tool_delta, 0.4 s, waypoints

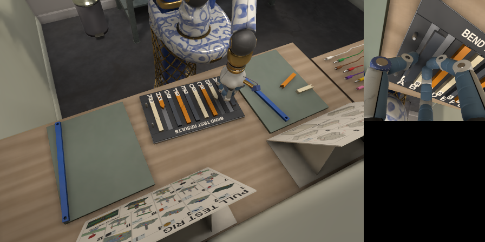R 195 687 516, 4 100 1, -95 4 -32, 9, tips 0 -18 145, 6 8 141, -6 8 141. Base. Camera 751, 2 87 50, 100 -3 0

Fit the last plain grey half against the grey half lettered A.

R502499519501499499491t500522488i485486488m515486488 B500500500
